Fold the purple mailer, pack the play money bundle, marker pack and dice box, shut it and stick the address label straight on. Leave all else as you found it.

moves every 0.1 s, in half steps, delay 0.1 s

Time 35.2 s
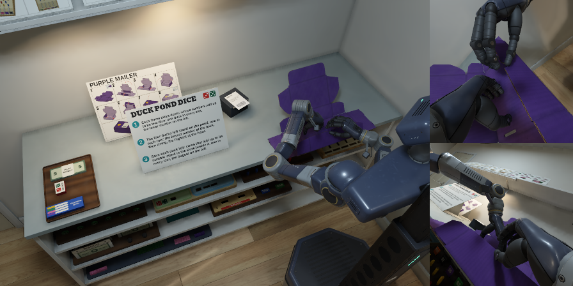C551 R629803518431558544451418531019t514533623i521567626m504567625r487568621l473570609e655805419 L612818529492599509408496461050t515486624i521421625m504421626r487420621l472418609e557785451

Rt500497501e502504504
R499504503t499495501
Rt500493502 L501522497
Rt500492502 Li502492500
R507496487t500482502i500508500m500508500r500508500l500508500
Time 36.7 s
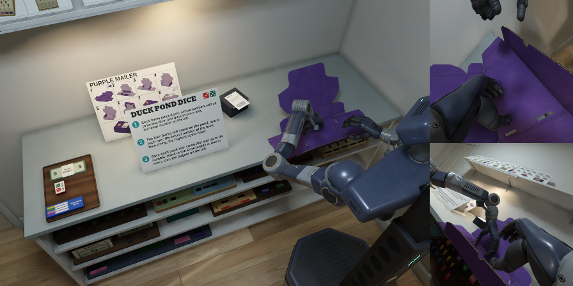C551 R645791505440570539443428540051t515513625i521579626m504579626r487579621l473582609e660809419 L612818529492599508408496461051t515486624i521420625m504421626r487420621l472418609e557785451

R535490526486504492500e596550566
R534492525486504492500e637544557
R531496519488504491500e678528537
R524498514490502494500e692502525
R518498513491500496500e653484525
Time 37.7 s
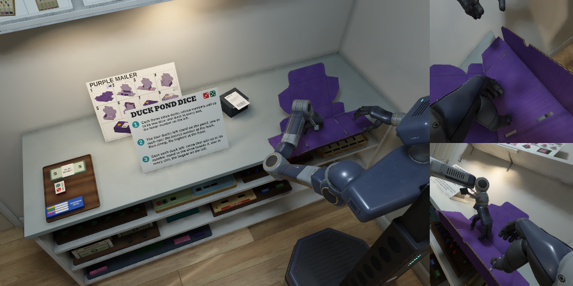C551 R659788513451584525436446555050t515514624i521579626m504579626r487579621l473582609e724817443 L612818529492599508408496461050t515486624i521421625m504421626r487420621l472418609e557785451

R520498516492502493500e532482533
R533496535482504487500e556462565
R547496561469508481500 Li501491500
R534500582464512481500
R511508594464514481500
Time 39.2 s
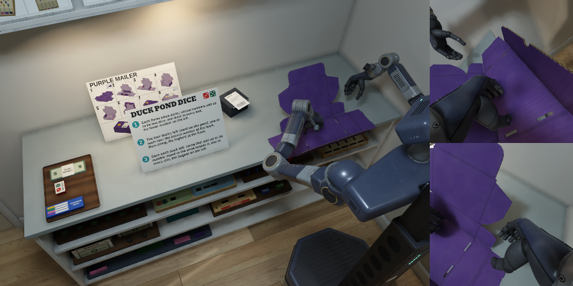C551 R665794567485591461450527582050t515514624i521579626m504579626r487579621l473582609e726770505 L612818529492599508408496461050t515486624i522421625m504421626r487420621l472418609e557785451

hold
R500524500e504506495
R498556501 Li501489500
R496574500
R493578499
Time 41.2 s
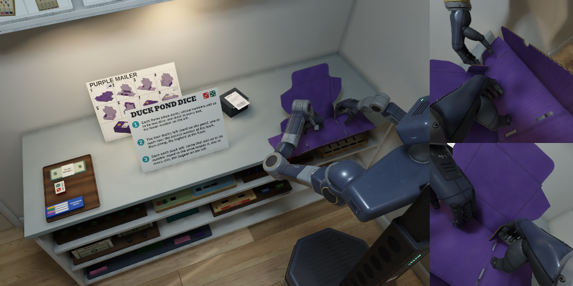C551 R650808542490599505453491588049t515514624i521578626m504579626r487579621l473582609e731794488 L612818529492599508408496461050t515486624i521421625m504421626r487420621l472418609e557785451

R457536512513504502500i500501499
R472526515509502504500
R489512508
Ri499502500
Ri499502501
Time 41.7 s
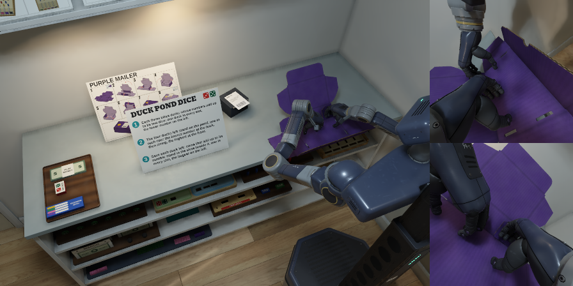C551 R639815544491598518456480588049t515514624i521578624m504579626r487579621l473582609e725798488 L612818529492599508408496461051t515486624i521421626m504421626r487420621l472418609e557785451

hold
hold
hold
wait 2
Ri501501500 Li501489500
R501502502
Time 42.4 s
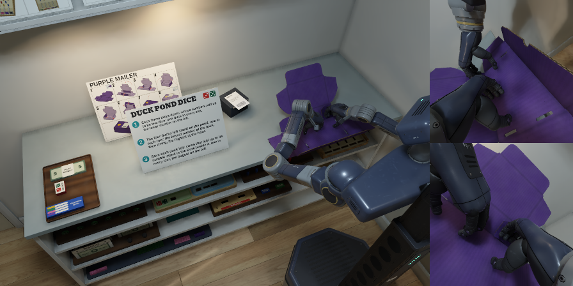C551 R639815544491598518456480588050t515514624i521579625m504579626r487579621l473582609e725798487 L612818529492599508408496461051t515486624i521421626m504421626r487420621l472418609e557785451

hold
hold
R502494499
R507466496499500498500
R511438494496500497500
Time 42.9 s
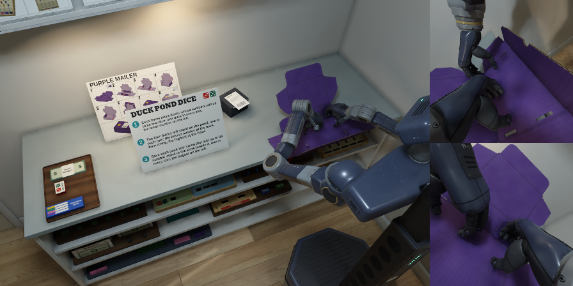C551 R639814544491598518456480588050t515514624i521580625m504579626r487579621l473582609e725798488 L612818529492599508408496461051t515486624i521421625m504421626r487420621l472418609e557785451

R512424493e502458538
R516424491497498499500e508456535
R530436484500496500500i499500500
R547452474503494501500i500499500
R572470465507490505500i500499500
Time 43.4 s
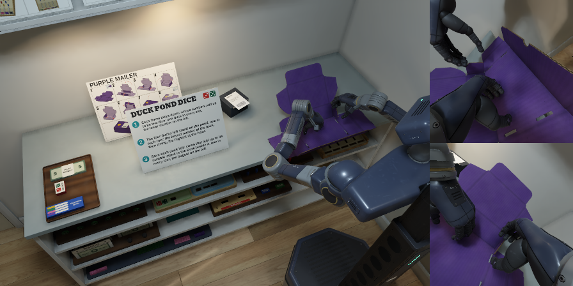C551 R645795540492598517454481587050t515514624i521580625m504579626r487579621l473582609e727789494 L612818529492599508408496461051t515486624i521420625m504421626r487420621l472418609e557785451

R590486455511488508500
R597492451512488509500e574544377 Li502490501
R594496451512488509500
R589502454511488508500
R575510459510488506500
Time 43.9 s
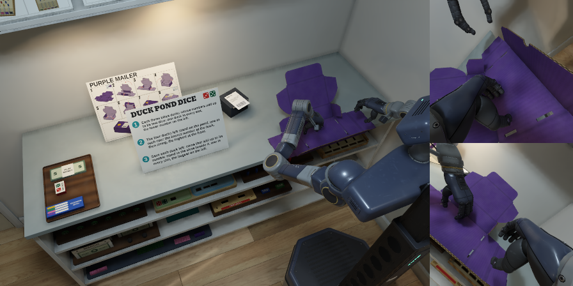C551 R669792528482595526447468579050t515514624i521579625m504579626r487579621l473582609e744798467 L612818529492599508408496461050t515486624i521421626m504421626r487420621l472418609e557785451

R547534474507492505500 Li501489500
R521554488
R505550497500500500500e415558444
R499536498e363572470
R495528498e327566484
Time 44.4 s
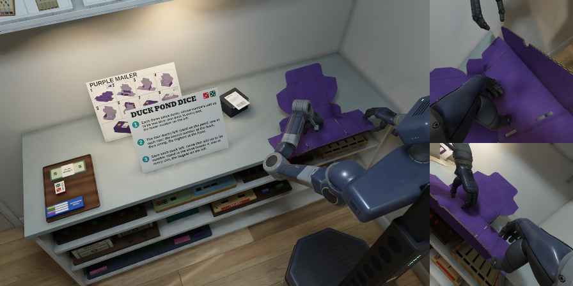C551 R677801524478593530445462574050t515514624i521579625m504579626r487579621l473582609e734812439 L612818529492599508408496461050t515486624i521421625m504421626r487420621l472418609e557785451

R496530497e329542489
R494530497
R484522500
R475510505
R477498517e564500513
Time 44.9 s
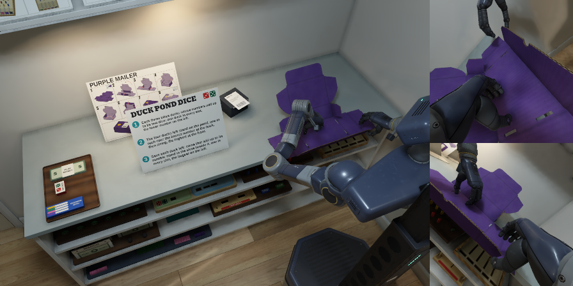C551 R674808523478593530445463575050t515514624i521579625m504579626r487579621l473582609e695822435 L612818529492599508408496461051t515486624i521420625m504421626r487420621l472418609e557785451

R484486534e623494537
R479476541504498503500e617484559 Li501491501
R469476542e583480564
R455478534502500504500e552480561
R446482523504502503500e526484552
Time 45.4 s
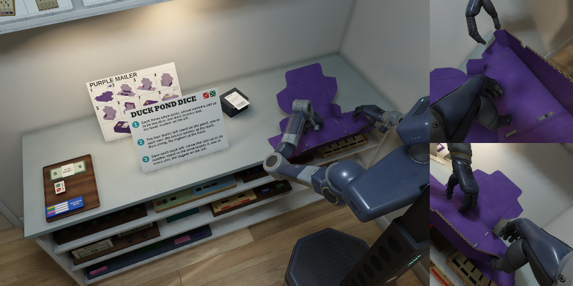C551 R667804533478593531444462574052t515512624i521579625m504579626r487579621l473582609e718819446 L612818529492599508408496461050t515486624i521421625m504421626r487420621l472418609e557785451

R444492510504502503500t501503500
R441502501504500503500
R442512491504500503500t501503500
R446520482t501503500
R453528476494500497500t502502500
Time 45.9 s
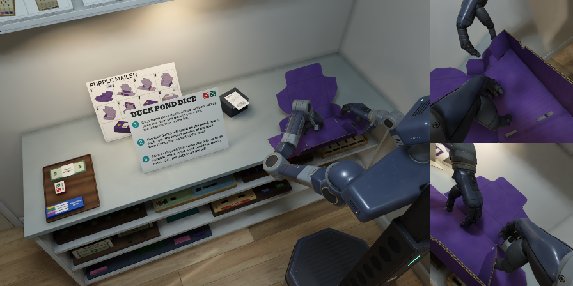C551 R653803534476591533446459573050t514514624i521579625m504579626r487579621l473582609e719817455 L612818529492599508408496461050t515486624i521421626m504421626r487420621l472418609e557785451

R458534473483500489500
R467536470472500479500
R477534467465500474500
R487522475472500479500t501499501 Li501490500
R496510489
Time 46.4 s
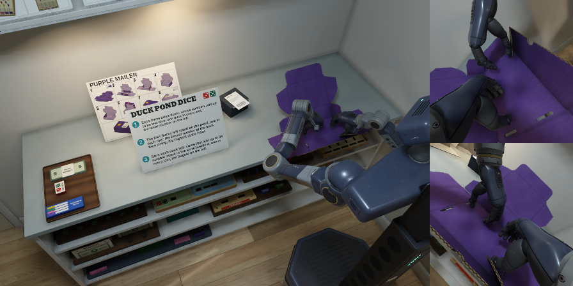C551 R642813525491599512441485579048t515516624i521579625m504579626r487580621l473582609e717814467 L612818529492599508408496461050t515486624i521421626m504421626r487420621l472418609e557785451

hold
Rt501498500 Li501490500
Rt500498500
hold
Rt500498499
hold
Rt499498499
R502480504504500503500t499498500 L502496495502498504500i502491501
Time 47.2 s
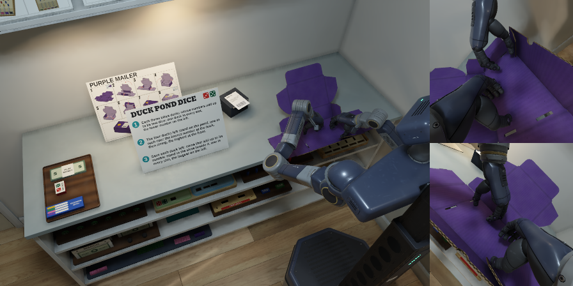C551 R642813524493599510441488580049t516515624i521579625m504579626r487580621l473582609e717813470 L612818529492599508408496461051t515486624i521420625m504421626r487420621l472418609e557785451

R505446509508500507500t499498500e510482531 L503460489510494501500e483494489
R506426511512500509500e511474542 L501426486519490497500i500499501e475490484
R505420509515500510500e509472541 L499412482519490494500i499507500e475490484
R505428509514494508500t500501501 L487420477514482492500i499508500
R507444512513484502500 L467436473504472491500i499506499
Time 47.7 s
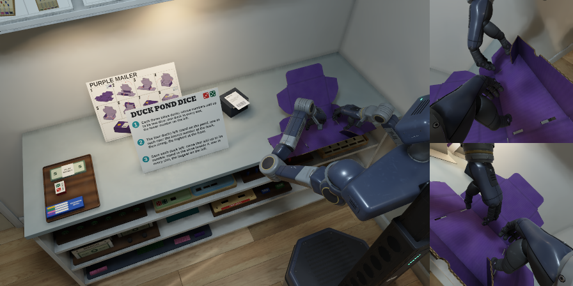C551 R643799527487598518442478578051t515513624i521579625m504579626r487580621l473582609e719808478 L613805527494598519411503455053t515486624i522415626m504421626r487420621l472418609e552784448

R506464515511468494500t500501500 L447452465493462488500
R505484513509454488500 L429464459485454485500
R507494512510448485500 L423472456481450483500
R507496512511446483500 L421476457480448484500e471498456
R508496514511446483500 L426482474477450483500
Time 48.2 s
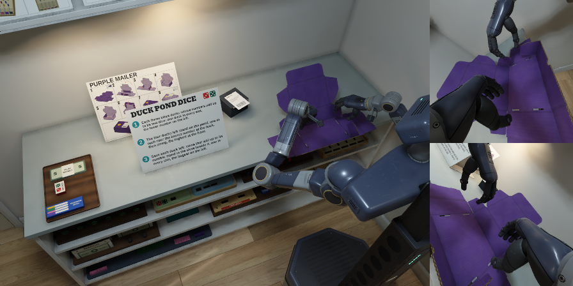C551 R644791531486596523419476553050t515514624i521579625m504579626r487580621l473582609e724801484 L597792517500599511434509425050t515486624i521421625m504421626r487420621l472418609e545785438

R509498513509446484500 L438492500475450484500
R509498513509446484500 L447504524475450484500
R508496514509444484500 L455512538475452484500
R507496512511446483500 L456514545475452484500
R506496511511446483500 L457514546475450484500
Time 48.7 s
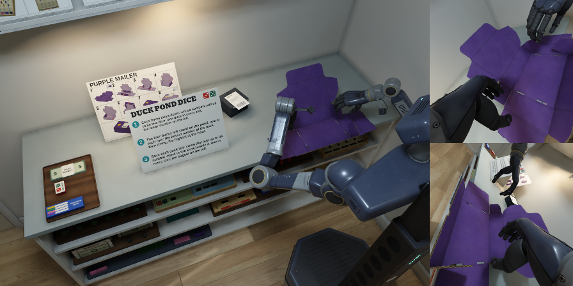C551 R646790535489596526401488503050t515514624i521579625m504579626r487580621l473582609e728791492 L581791518516598492477496403050t515486624i521421625m504421626r487420621l472418609e542782436

R498506508508454486500e493466529 L457514546475450484500e505472534
R482522505506468490500 L459514545475452484500
R470540500503482494500 L468510533482464487500
R464554497 L485506515490482494500
R473566497 L494500501497494499500
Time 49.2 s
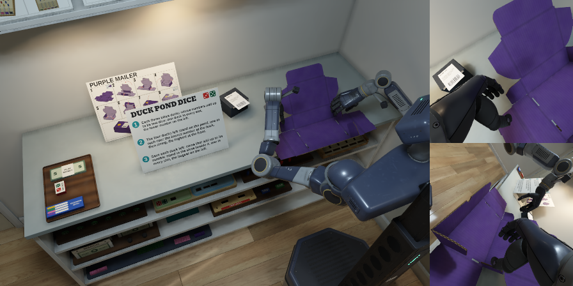C551 R644793537490595529405500468050t515514624i521579625m504579626r487580621l473582609e725785498 L572795529535592481515475404050t515486624i521421625m504421626r487420621l472418609e544776445

R489574497
R501576497 L501500497
R503572496e503534469
R501560497e503524476
R501544497
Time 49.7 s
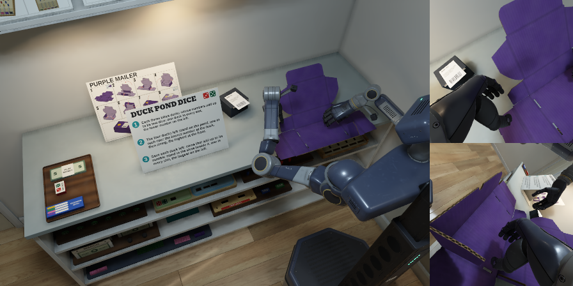C551 R640812537490595529406501467050t515514624i521579625m504579626r487580621l473582609e723795491 L570795530537591481519472406050t515486624i521421625m504421626r487420621l472418609e544775445

R501524497 L501498497
hold
Ri501502501
R501518502i502502501
Ri502503501
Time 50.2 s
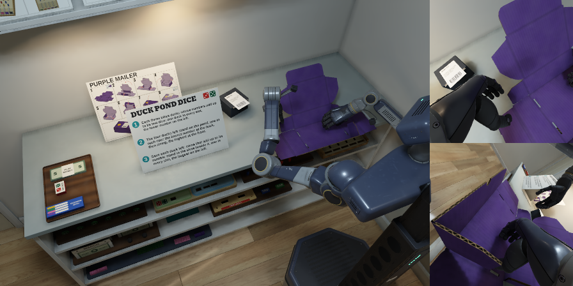C551 R640818537488595529406499467049t515514624i520578625m504579626r487580621l473582609e723798489 L570795530537591481519472406050t515486624i521421625m504421626r487420621l472418609e545775445

hold
R503518501i502503501
Ri503504502 L501500502
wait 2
Ri503504501
Ri503505501
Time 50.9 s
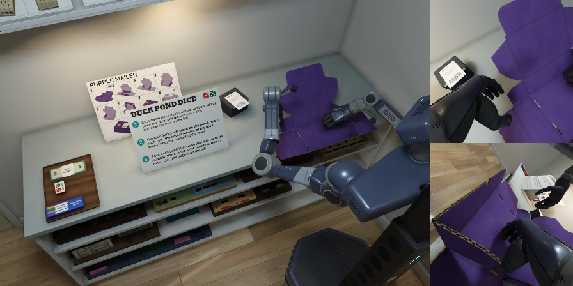C551 R640818537488595529406498467049t515514624i521578626m504579626r487580621l473582609e723798489 L571795530537591481519472406050t515486624i521421625m504421626r487420621l472418609e545775445

L501506502
L502536504
L503566505500502500500
L504578507
Ri502505500 L508572507500502500500
Ri502506500 L519548506e509518495
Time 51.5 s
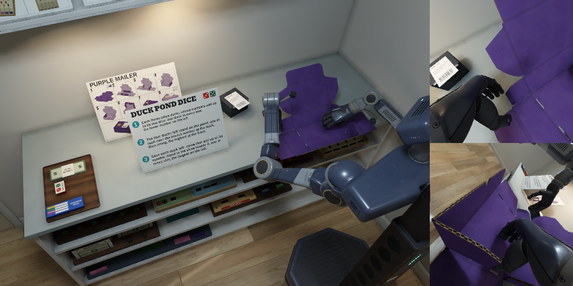C551 R640818537487595529406498467049t515514624i521578626m504579626r487580621l473582609e723798489 L571807531537591480518472406050t515486624i521421625m504421626r487420621l472418609e547781444

L527520499503500501500
L525492479505500502500
L520472462510498501500
L525464459515496503500
Ri502505502 L536468462516496505500
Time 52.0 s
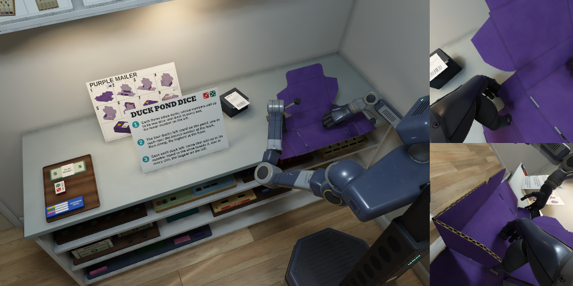C551 R640818537488595529406498467050t515514624i521579625m504579626r487580621l473582609e723798489 L577811528536592484518476405051t515486624i521420625m504421626r487420621l472418609e547787439

L548474471516498509500
L557482480516500516500
Ri503507501 L562492489517500527500e507502508
L567504497517498532500e512496521
L566512507517498534500
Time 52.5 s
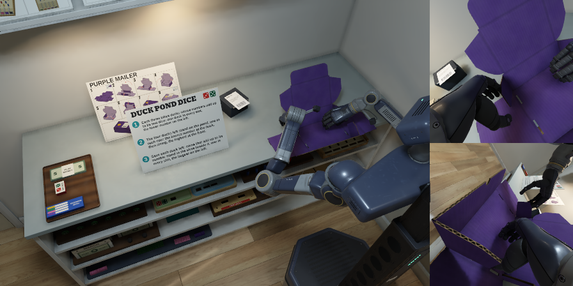C551 R640818537488595529406498467049t515514624i521578626m504579626r487580621l473582609e723798489 L589805521523597501522495403051t515486624i521420625m504421626r487420621l472418609e548791435

L561520515514496533500i501501501
L553526521512496525500
L543532529511496517500
L531536535512496509500
Ri503507500 L519534535512496505500
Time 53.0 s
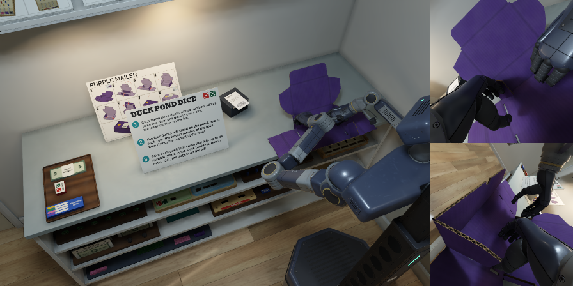C551 R640818537488595529406498467050t515514624i521579626m504579626r487580621l473582609e723798489 L604810527497599514525515404050t515486624i521422626m504421626r487420621l472418609e556791445

L509520520
Li500499499
L498500501
Ri502506501 Li500498500
Li500498500
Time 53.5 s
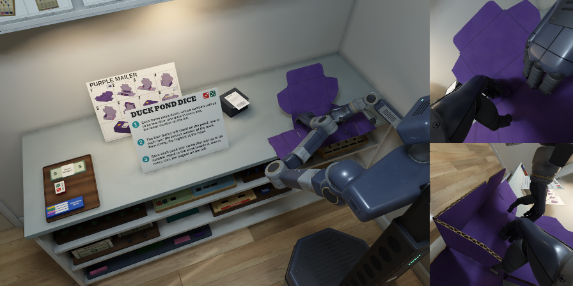C551 R640818537488595529406498467050t515514624i521580625m504579626r487580621l473582609e723798489 L607815531495598519526520406050t515486624i521422625m504421626r487420621l472418609e559792446

hold
Li499498500
hold
hold
hold
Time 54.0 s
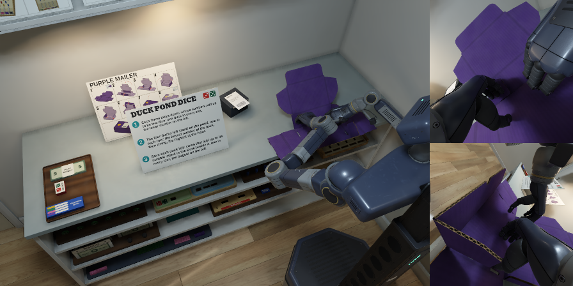C551 R640818537488595529406498467050t515514624i521580625m504579626r487580621l473582609e723798489 L607815532495598520526520406050t515486624i521421625m504421626r487420621l472418609e559792446

Ri502505501 L497502499
hold
hold
L499496498i501499500
Ri502506502 L497468495e491480512
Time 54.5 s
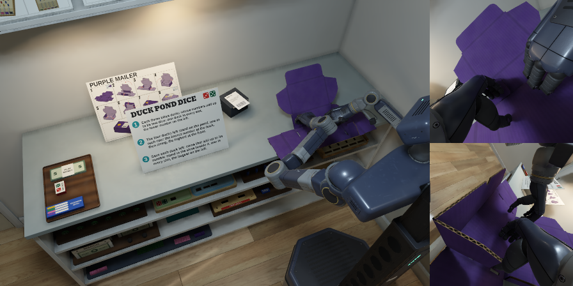C551 R640818537488595529406498467050t515514624i521579625m504579626r487580621l473582609e723798489 L606815531495598520526520406051t515486624i521420625m504421626r487420621l472418609e559793446

L496436489497502499500
L494422485495502498500
Ri503506501 L495422482i500501500
L490436469500502500500
Ri503506500 L482452451503506501500e472490481
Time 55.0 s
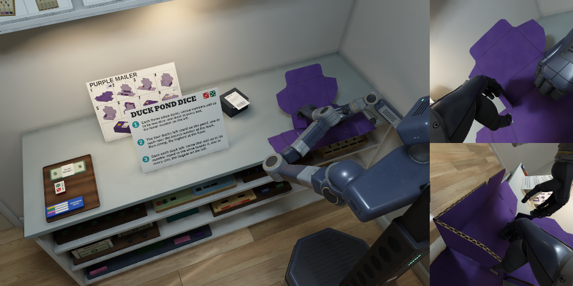C551 R640818537487595529406497467049t515514624i521579626m504579626r487580621l473582609e723798489 L605797527496598518525518405051t515486624i521420625m504421626r487420621l472418609e556786450

L471474427508510502500e459512447
L464492406513512502500e455534415
L462498398515512503500e459544392
L462498398515512503500e467544379
L467504402514512501500e482544364
